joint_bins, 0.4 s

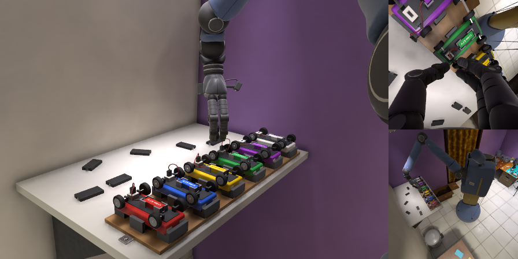R joints 6 134 -63 106 -33 47 -2, 254 -835 913, -7 30 -95, -7 95 31, 14, tips 0 -19 177, 15 18 178, -15 18 178. Torso joints 587. Base. Camera 356 109 1231, -4 -95 -31, -100 3 3

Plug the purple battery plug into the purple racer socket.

131 123 134 118 119 120 157 24 128 128 128 128 128 128 128 128 128 128 128 128 128
